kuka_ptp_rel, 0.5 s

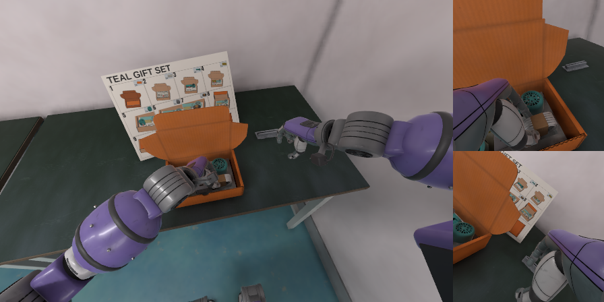R joints 48 80 -46 132 33 -46 51, 437 -251 144, 13 3 -99, 96 26 14, 26, tips 15 18 124, 15 75 125, 6 44 74, -10 40 66. L joints 46 27 -54 120 13 -72 74, 414 -32 67, -6 -45 -89, -100 -2 8, 12, tips 16 -29 124, 16 -65 126, 6 -45 62, -10 -43 55. Torso joints 434. Base. Head -11 53. Camera 158 -15 558, 58 -12 -80, -20 -98 0

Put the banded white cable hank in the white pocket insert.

R: GRIP(26.7)
L: PTP_REL {A1 -1.11, A2 0.11, A3 -0.31, A4 -1.44, A5 -1.20, A6 2.30, A7 -0.10}
L: GRIP(0.0)
